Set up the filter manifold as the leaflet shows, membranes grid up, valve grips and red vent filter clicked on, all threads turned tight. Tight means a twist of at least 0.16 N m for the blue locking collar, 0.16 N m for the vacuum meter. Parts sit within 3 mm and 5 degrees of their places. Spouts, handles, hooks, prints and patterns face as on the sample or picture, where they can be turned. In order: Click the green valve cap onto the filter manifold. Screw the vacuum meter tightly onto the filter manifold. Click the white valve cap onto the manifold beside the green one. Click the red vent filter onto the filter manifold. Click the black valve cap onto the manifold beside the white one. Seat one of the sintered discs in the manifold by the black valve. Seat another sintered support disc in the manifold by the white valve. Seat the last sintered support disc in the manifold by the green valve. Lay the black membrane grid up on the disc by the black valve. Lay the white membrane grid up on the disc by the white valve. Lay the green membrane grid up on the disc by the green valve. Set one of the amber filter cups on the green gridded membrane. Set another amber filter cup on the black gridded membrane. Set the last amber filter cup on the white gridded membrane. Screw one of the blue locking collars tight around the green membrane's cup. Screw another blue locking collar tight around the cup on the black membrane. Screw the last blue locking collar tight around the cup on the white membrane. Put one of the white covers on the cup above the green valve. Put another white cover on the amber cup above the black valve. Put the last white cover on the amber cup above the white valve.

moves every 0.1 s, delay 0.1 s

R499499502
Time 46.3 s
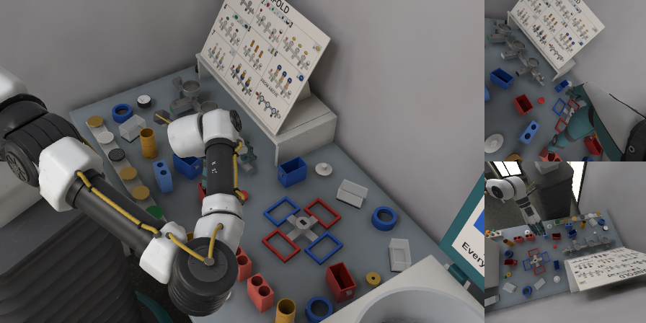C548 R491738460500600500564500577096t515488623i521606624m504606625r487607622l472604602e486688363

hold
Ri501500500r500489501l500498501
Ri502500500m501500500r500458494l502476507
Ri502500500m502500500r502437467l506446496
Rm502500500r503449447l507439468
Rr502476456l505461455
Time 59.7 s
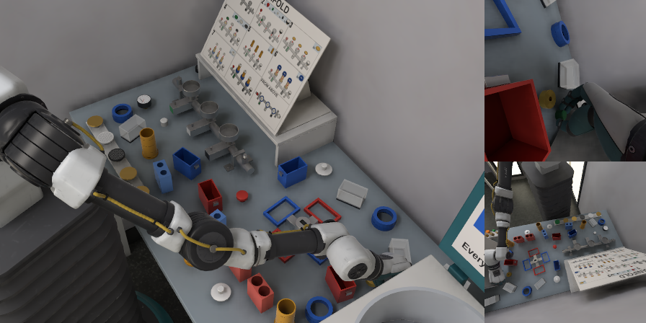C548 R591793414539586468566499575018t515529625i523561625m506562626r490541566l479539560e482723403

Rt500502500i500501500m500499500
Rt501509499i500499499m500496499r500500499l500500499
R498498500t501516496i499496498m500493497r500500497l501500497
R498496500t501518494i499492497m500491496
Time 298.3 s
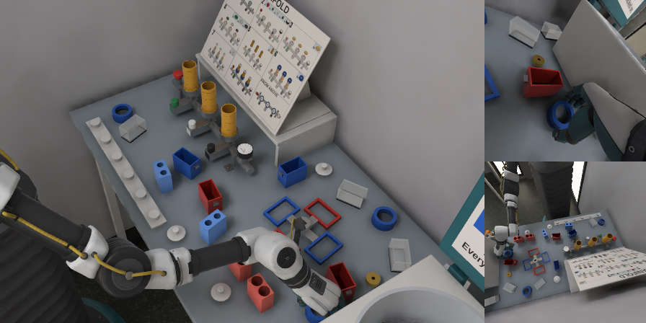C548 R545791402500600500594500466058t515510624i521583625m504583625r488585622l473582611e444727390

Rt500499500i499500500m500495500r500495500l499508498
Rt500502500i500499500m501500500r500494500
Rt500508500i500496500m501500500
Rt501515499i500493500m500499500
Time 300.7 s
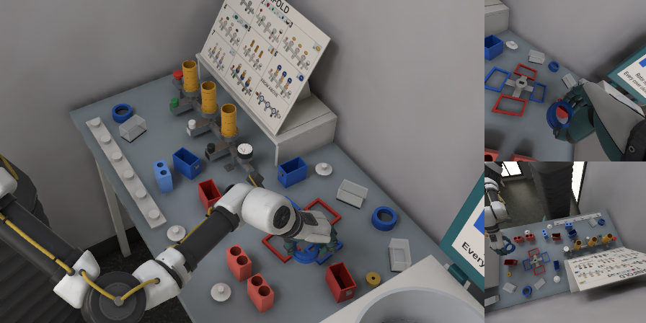C548 R536755422500600500591500542053t515513624i521581625m504581625r488575622l472590609e447712365

R489486520500481500500
R489486520500481500500
R490486520500482500500
R490486520501482500500
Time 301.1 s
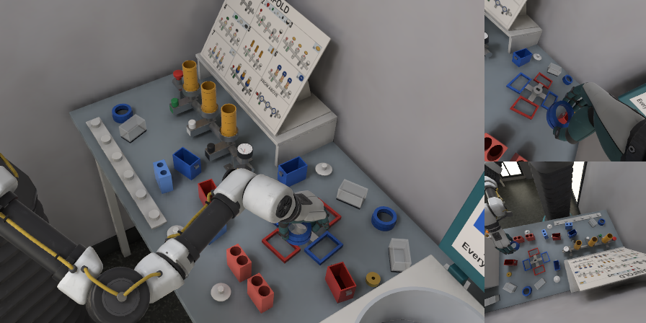C548 R532750430500600500576500565053t515513624i521581625m504581625r488575622l472590609e449710366

R489486520501482500500
R489486520500482500500
R489486519500482500500
R490486519500481500500
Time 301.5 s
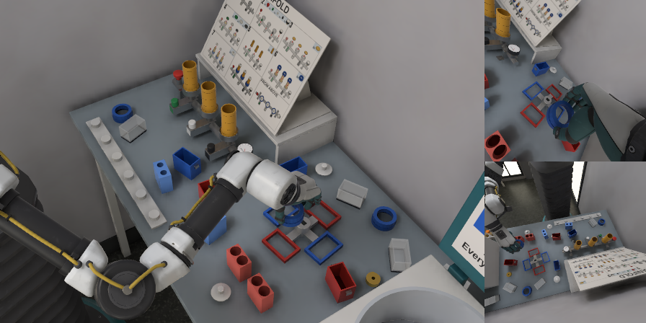C548 R528745439500600500556499583053t515513624i521581625m504581625r488575622l472590609e451710370

R490486519500481500500
R489486521500481500500
R489486520500482500500
R490486519500483500500
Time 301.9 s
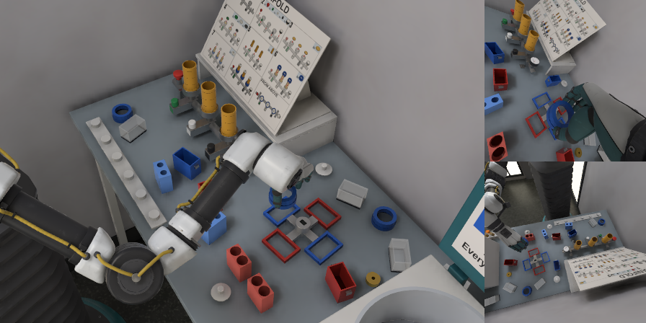C548 R524740447500600500531499595053t515513624i521581625m504581625r488575622l472590609e454711379

R491487517500485500500
R492490513500488500500
R494493508500492500500
hold
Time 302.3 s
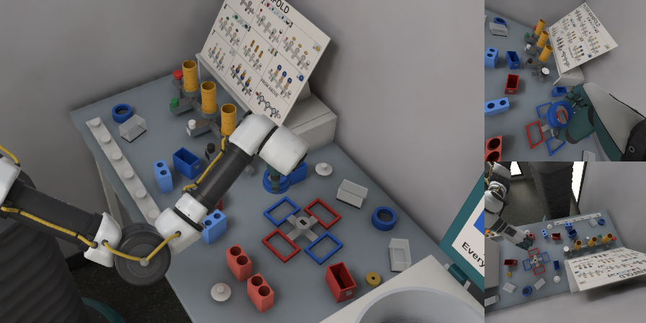C548 R521736453500600500512500599053t515513624i521581625m504581625r488575622l472590609e456712388

R498497500500499500500
hold
hold
hold
hold
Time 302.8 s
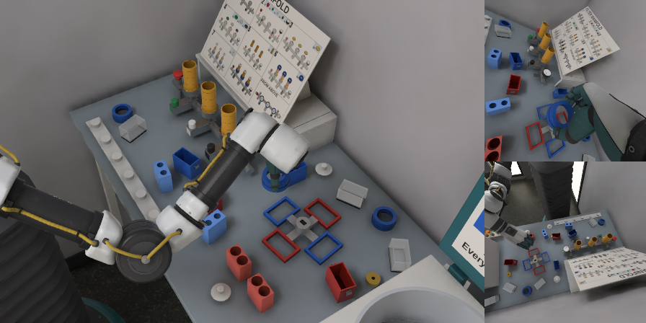C548 R521735454500600500509500600053t515513624i521581625m504581625r488575622l472590609e456712390

B500499502
B500498510
B501496521
B502494533
B503491542
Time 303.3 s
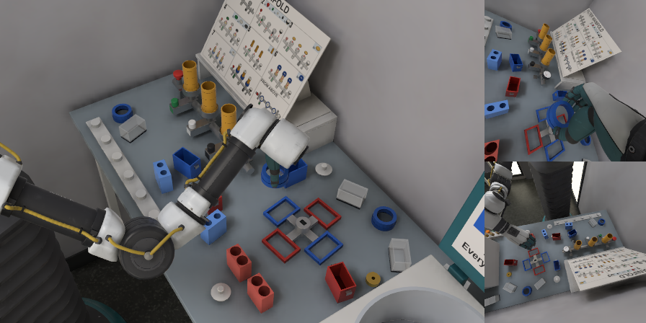C548 R520735458500600501506499600053t515513624i521581625m504581625r488575622l472590609e458712393

Rt500514498i500491499 B503489552
B503488561
B504487568
B505486574
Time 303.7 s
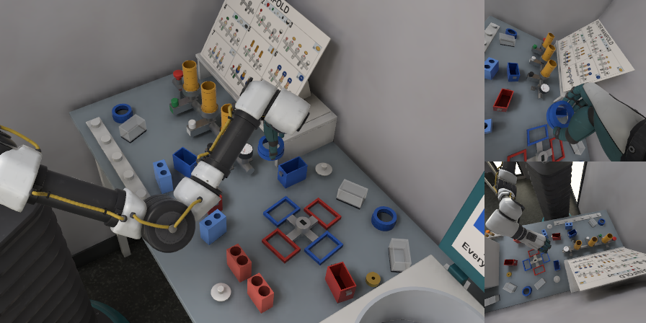C548 R518736481500600501492499600053t515513624i521581625m504581625r488575622l472590609e466712407

B505485576
B505484580
B505484582
B505484580
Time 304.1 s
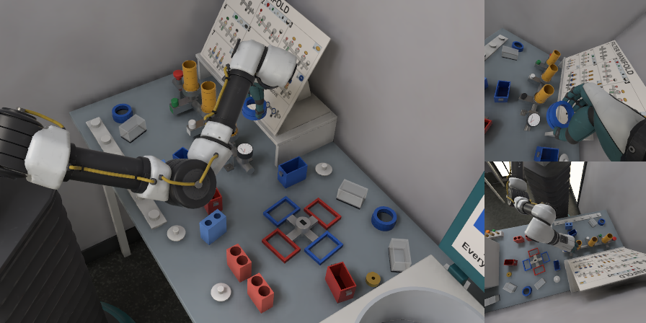C548 R508735516500600500470500595053t515513624i521581625m504581625r488575622l472590609e474712432

R498498500 B505484579
B504485576
B504487569
B504488562
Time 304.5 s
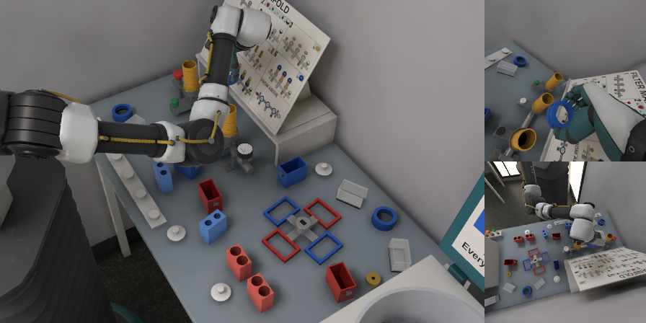C548 R490736548500600500448500586053t515513624i521581625m504581625r488575622l472590609e476712458

B503489554
B502491544
B502493534
B501495525
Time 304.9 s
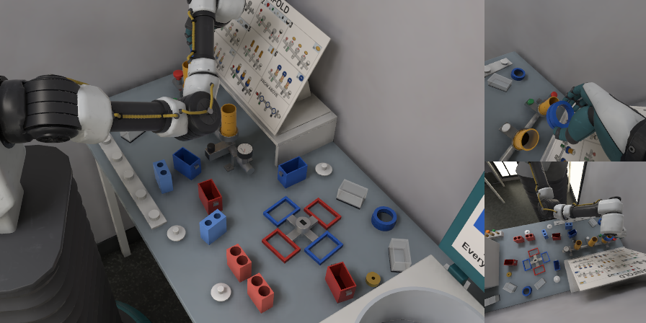C548 R473736568500600500435500576053t515513624i521581625m504581625r488575622l472590609e473712477

B501498514
hold
hold
hold
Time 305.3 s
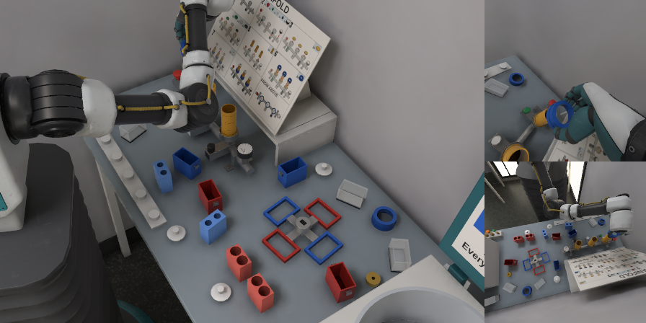C548 R467736573500600500431500573053t515513624i521581625m504581625r488575622l472590609e472712482

hold
hold
hold
hold
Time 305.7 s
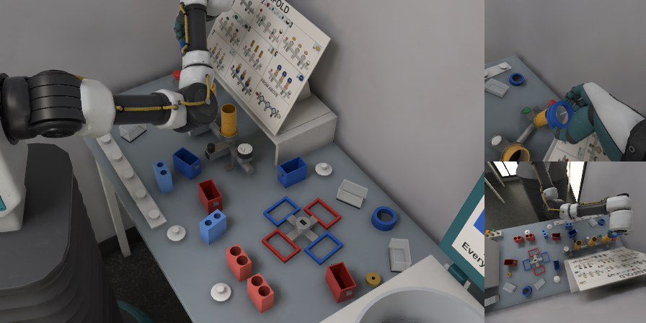C548 R467736573500600500432500573053t515513624i521581625m504581625r488575622l472590609e472712482

hold
R498498499500497500500
R497499500500493500500
R496501501500489500500
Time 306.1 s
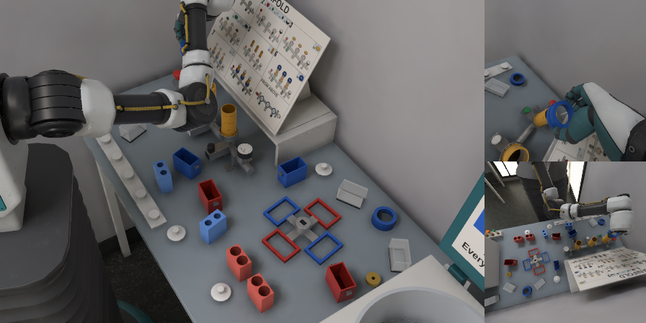C548 R467736573500600500430500571053t515513624i521581625m504581625r488575622l472590609e472712483

R495502501500485500500t502514499
R495503501500482500500
R494504501500481500500
R495504501500482499500
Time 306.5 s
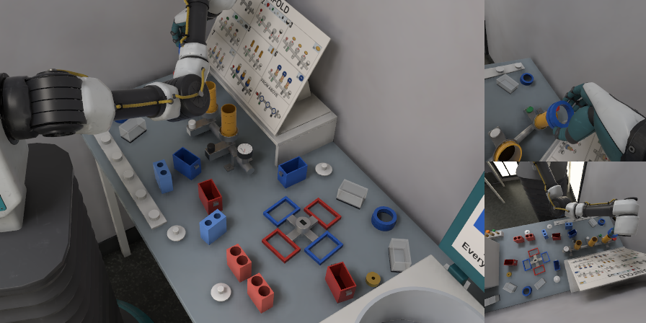C548 R465738574499600500415500553053t516513624i521581625m504581625r488575622l472590609e467710488

R496505500500483499500
R497508499500488500500
R498511499500494500500
R499510499
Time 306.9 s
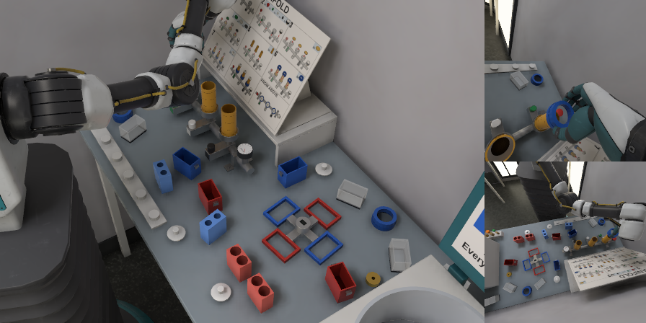C548 R464741574500600500406500535053t516513624i521581625m504581625r488575622l472590609e461707496

R499505499
R499501498
R499500498
hold
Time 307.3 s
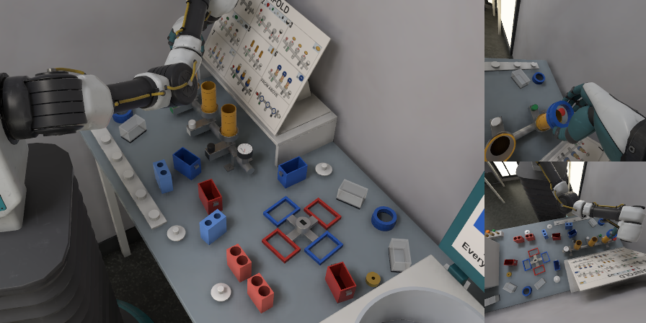C548 R464744574500600500406500534053t516513624i521581625m504581625r488575622l472590609e460708496

Rt500515498
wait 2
R499501499
R499505499
R499509499
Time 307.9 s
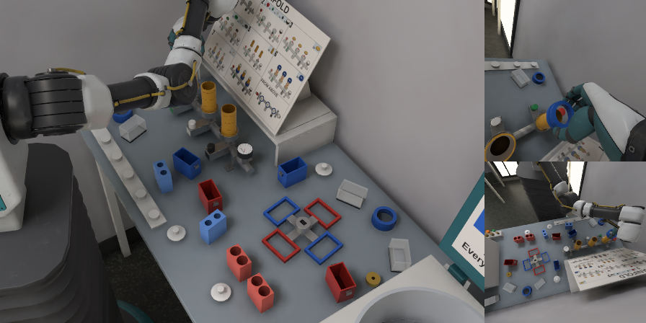C548 R464745575500600500406500534053t515513624i521581625m504581625r488575622l472590609e460708496

R499511499
R499511498
R499509498
R499507498501500500500
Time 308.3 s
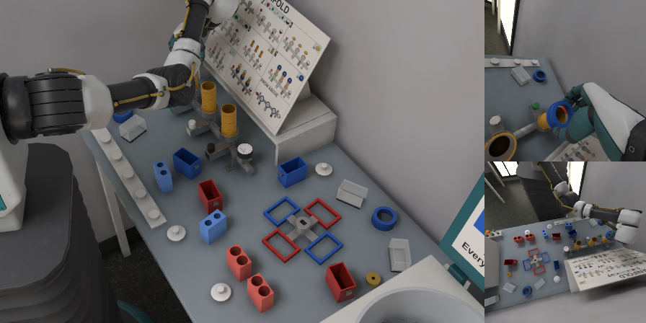C548 R464750575500600500406500534053t515513624i521581625m504581625r488575622l472590609e459709496

R499506499
R499506498
R499506498
R499508498
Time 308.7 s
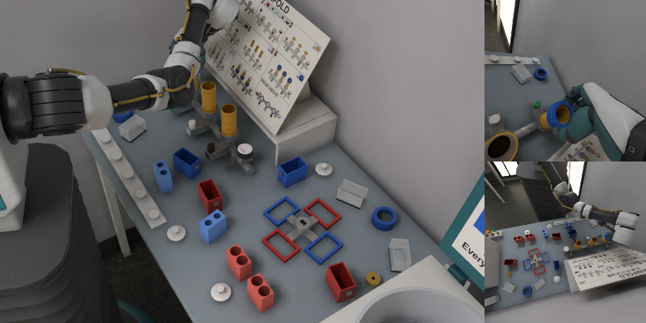C548 R464753575500600500406500534053t515513624i521581625m504581625r488575622l472590609e459710496

R499511499
R499514499
R499516498
R499517498
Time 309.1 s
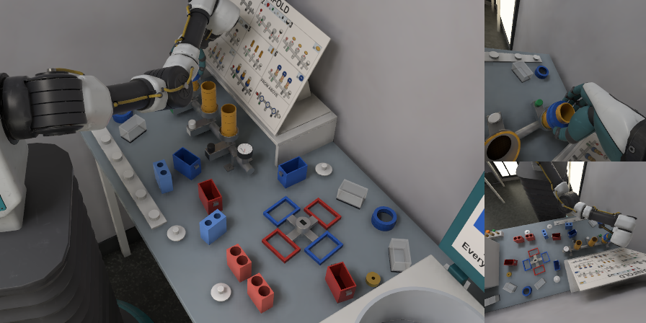C548 R464759575500600500406500534053t515513624i521581625m504581625r488575622l472590609e457710496

R499516498
R498512499
R498508498
R499504498
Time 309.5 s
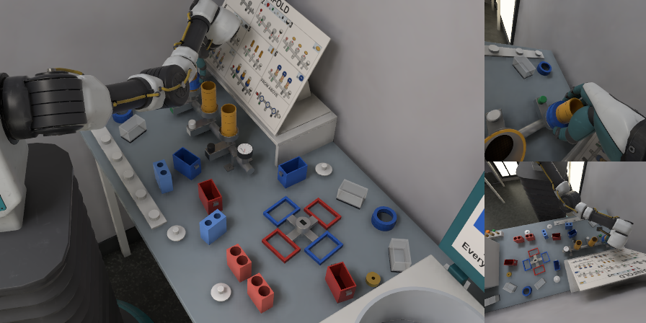C548 R464766575500600500406500534053t515513624i521581625m504581625r488575622l472590609e455710498

R499502498
R499500498
R498500499
hold
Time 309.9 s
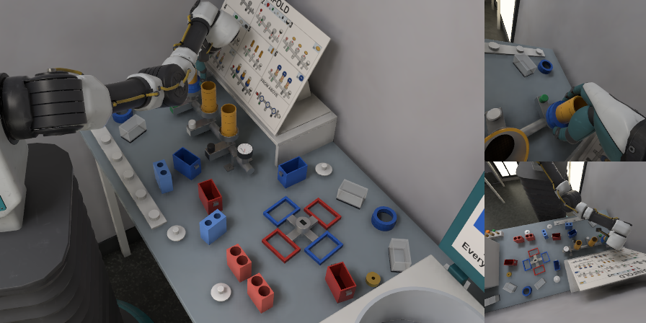C548 R464768575500600500406500534053t516513624i521581625m504581625r488575622l472590609e455710498

hold
hold
R499499499500506500500t500518498i499490499m500494499
R499499499500513500500t500519497i499489499
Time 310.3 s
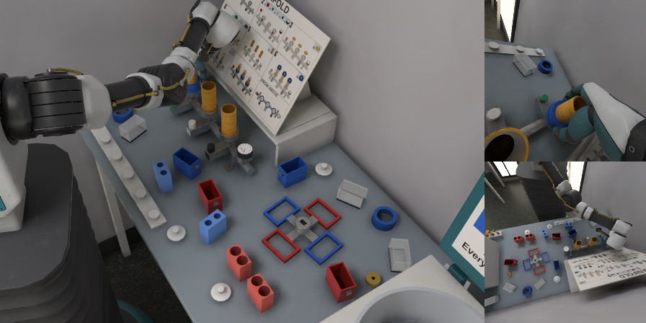C548 R464768575500600500406500534053t516512624i521581625m504580625r488575622l472590609e454710498

R499499499500523500500t500520497
R499499498500532500500
R499499498500536500500
R499499499500539500500
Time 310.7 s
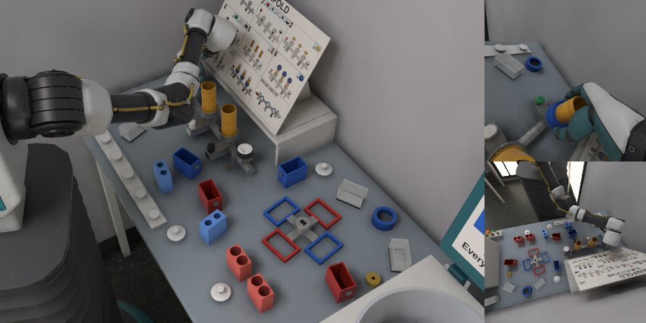C548 R464768575500600500420500560053t515513624i521581625m503580625r488575622l472590609e460719487

R499499499501543500500
R498499499501545500500
R499499499500547500500
R499499500500548500500
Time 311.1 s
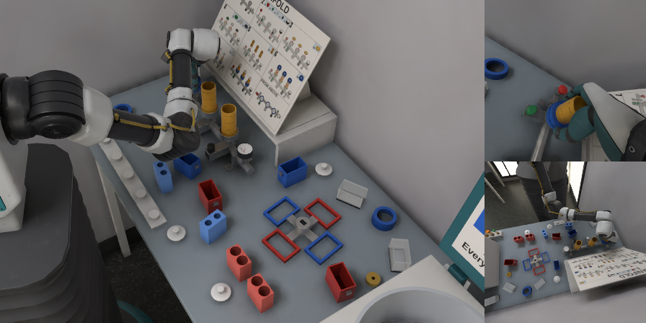C548 R464768575500600500467500595053t514513624i521581625m503581625r488575622l472590609e461728474

R499499500500552499500
R499499500500556499500
R499499500500558500500
R499499499500559500500
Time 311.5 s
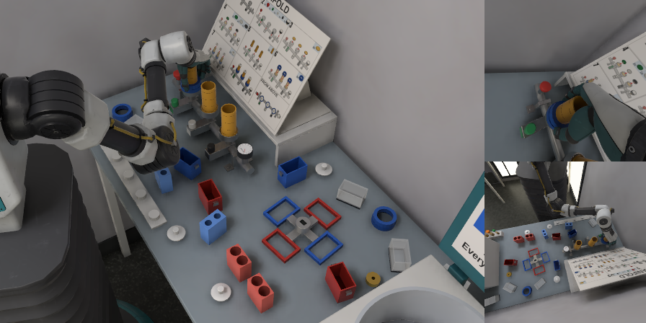C548 R464769575500600500539500592053t514513624i521581625m503581625r488575622l472590609e448736473

R500499499500560499500
R500499499499559499500
R499498499499554499500
R499498499499550499500t503519498m501494499
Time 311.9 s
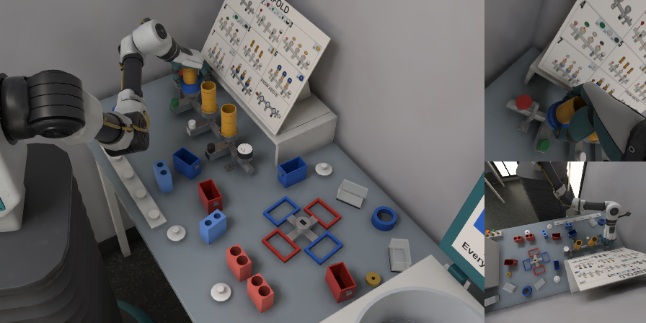C548 R464769575499600501594500533053t514513624i521581625m503581625r488575622l472590609e431733486

R500498499500544500500
R500498498500534500500
R499498498500523500500
hold
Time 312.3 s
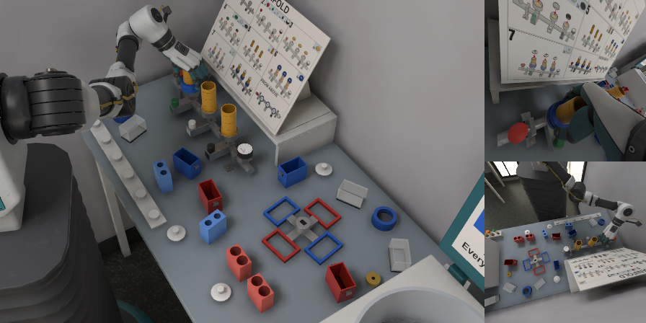C548 R464769575500600501596500472053t514513624i521581625m504581625r488575622l472590609e424719502

R499498499500503500500
hold
hold
R500498499500497500500t502511499i499493499m500496499
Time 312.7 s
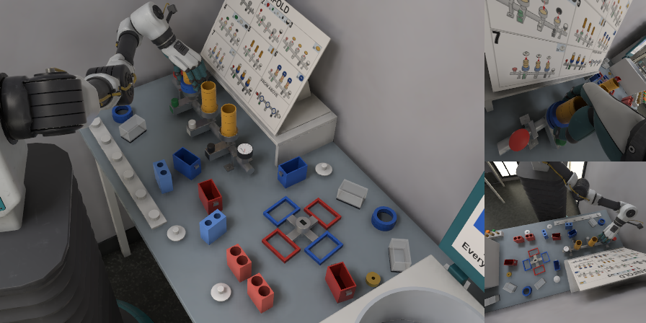C548 R464769575500600500593500463053t515513624i521581625m504581625r488575622l472590609e424716505

R500498499500492500500t500502500i500499500m500499500
R500498499500480500500t500498500i500502500m500502500r500502500l500502499
R499498499500468500500t500496500i500504500m500504500r500504500l500504499
R499498498500460500500t500496500i500504500m500505500r500505500
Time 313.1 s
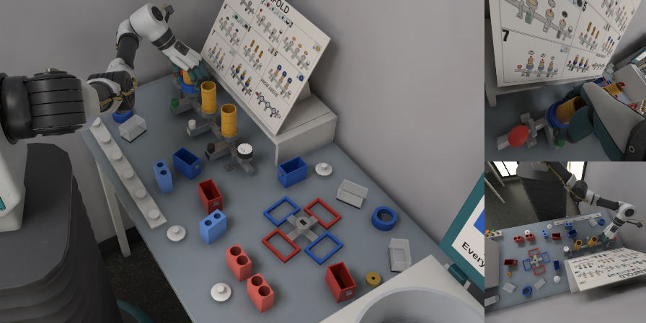C548 R464769575500600500597500475055t515512625i521582625m503582625r488576622l472590609e424720501

R500498498500454500500m500503500r500504500l500501500
R500499498500449500500i500501500r500508500l500496501
R499499498501445500500
R499498499501444500500
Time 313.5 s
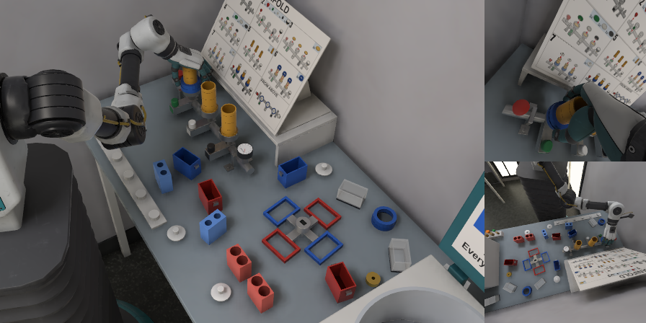C548 R464769575500600500592500539063t515508625i521586625m503586625r488582622l473591609e432734486

R499498499500445500500
R499498499500446500500m501500500l500502499
R499498499500446500500l500502499
R499498500500448501500l500502499
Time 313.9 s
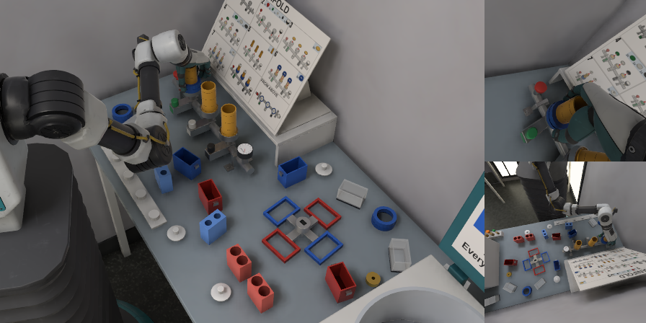C548 R464769575501600500536500593063t515508625i521586625m504586625r488587622l473585610e448736473

R499498500500451501500l499502499
R500498499500453501500l499502499
R500497499500454501500l499502499
R500497500500454501500
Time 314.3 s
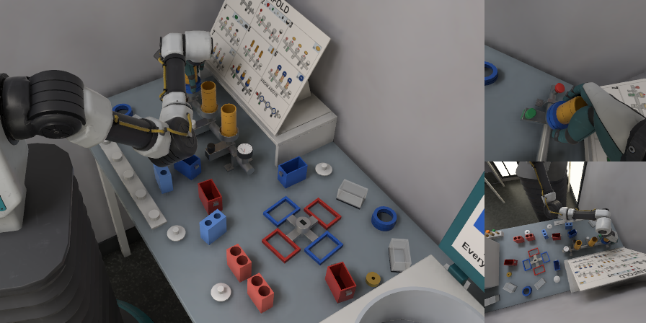C548 R464769575501600500466501594063t515508625i521586625m504586625r488587622l474583611e461729474

R499497500500458501500
R498498499500468501500
R498498499500479501500
R499498498500490500500
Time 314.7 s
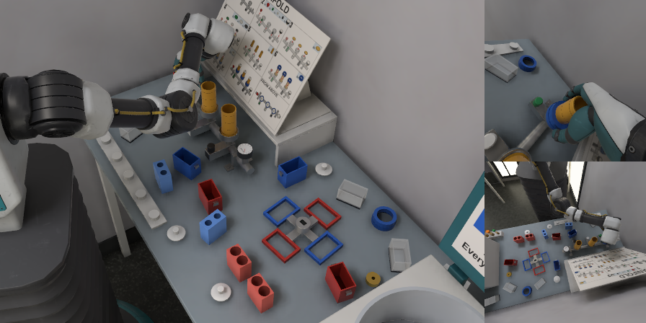C548 R464769575500600500420500560063t515508625i521586625m504586625r488587622l474581611e460719487

hold
hold
hold
R499498499500501500500t500504500i500495500m500495500r500496500l498504498
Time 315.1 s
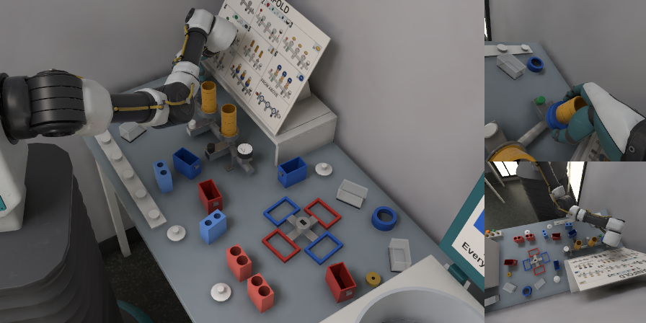C548 R464769575500600500415500553063t515508625i521586625m504586625r488587622l474581611e459717490

R499498499500503500500l498504498
R499498499500506500500t500504500i500495500m500495500r500495500l499504498
R499498498500512500500t500499500i500495500m500495500r500495500l499504498
R499498498500525500500i500499500m500495500r500495500l499504498
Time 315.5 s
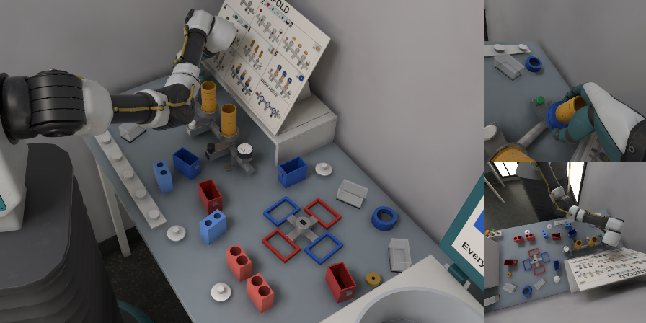C548 R464769575500600500417500556056t515510625i521582625m504581625r488583622l473582611e459718489

R499498498500537500500t501500500m499500500r500494500l499503498
R500498498500544500500t501509500i500497500m500499500l499495498
R500498498500546500500t501515499i500493499m500497499
R499498499501546500500t501519498i499489499m500494499
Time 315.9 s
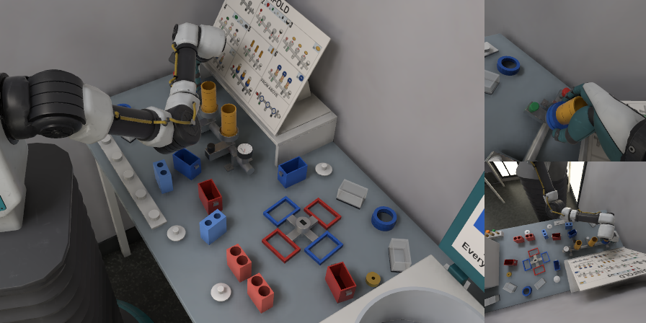C548 R464769575500600500452500588056t515510625i521581625m504581626r488576622l473581611e462726477

R499498499500548499500m500493499
R499498499500551499500t501518497i499487498m500491498r500498500l500499500
R499498499500555500500
R500498499500557500500
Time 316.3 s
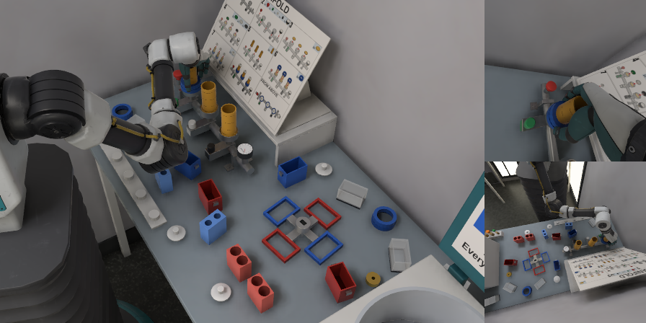C548 R464769575500600500519500598053t515513625i521581625m504581626r488575622l472577609e453735472

R500498499500559499500l500499500
R499498499499559499500
R499498499499557500500
R499497499499557500500
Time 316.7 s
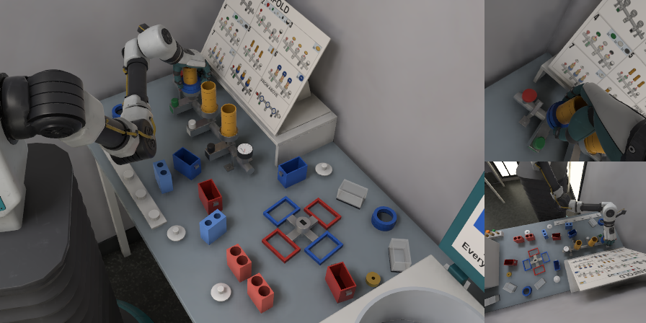C548 R464769575499600501584500554052t515513624i521580625m504580625r488574622l472575609e435736482

R499497498499552499500
R499497498499544499500
R498497498500537500500
R498496498500524500500
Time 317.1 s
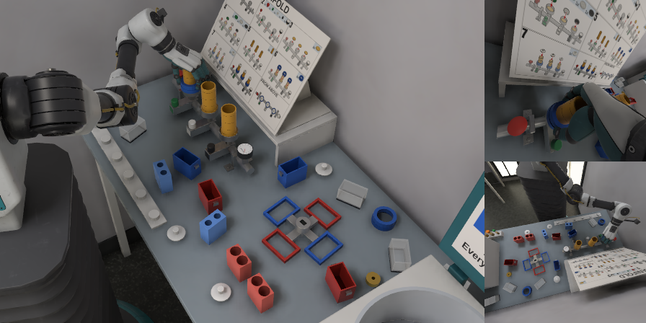C548 R464769575500600500599500483052t515513624i521580625m504580625r488574622l472575609e425723499

hold
hold
hold
R498497498500497500500t500510499i499493499m500496499
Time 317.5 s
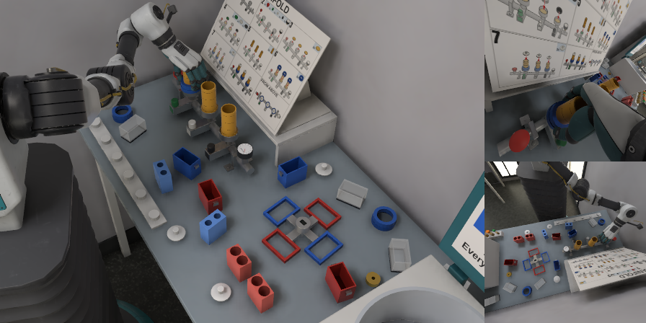C548 R464769575501600500593500462052t515513624i521580625m504580625r488574622l472575609e423716504

R498497498500492500500t500501500i500499500m500499500
R499497499500479501500t500498500i500502500m500502500r500502500l500502500
R499497499500467501500t499496500i500503500m500504500r500505500l500505500
R499497498500459500500t499494500i500504500m500505500r500510500l500511500
